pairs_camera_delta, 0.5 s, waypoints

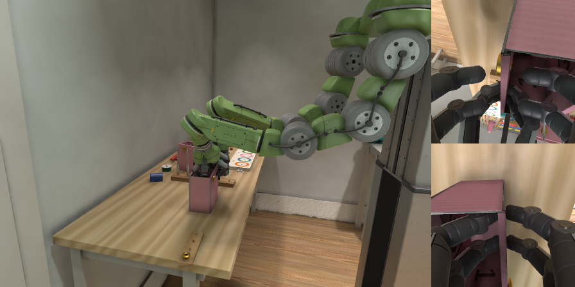R 3 111 1089, -3 97 25, 98 7 -16, 0, tips 19 -8 143, 18 8 143, -18 8 143, -18 -8 143. L -7 110 1019, 22 68 70, -97 11 20, 33, tips 19 25 130, 18 -24 131, -18 -24 131, -18 24 130. Base. Camera 487, 2 -97 -25

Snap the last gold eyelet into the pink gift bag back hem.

R: position x=+1 y=+3 z=+1 rotation rx=+0.1 ry=+0.0 rz=-0.1 grip=-1 thumb thumb_x=+0 thumb_y=+16 thumb_z=-10 index index_x=+0 index_y=-17 index_z=-8 middle middle_x=+0 middle_y=-20 middle_z=-10 ring ring_x=+0 ring_y=+21 ring_z=-12 | L: position x=+1 y=-27 z=-6 rotation rx=-2.4 ry=-2.2 rz=+10.3 grip=-1 thumb thumb_x=+0 thumb_y=-1 thumb_z=+0 index index_x=+0 index_y=+0 index_z=+0 middle middle_x=+0 middle_y=+0 middle_z=+0 ring ring_x=+0 ring_y=+0 ring_z=+0 | base forward=+0 left=+0 turn_left=+0.0
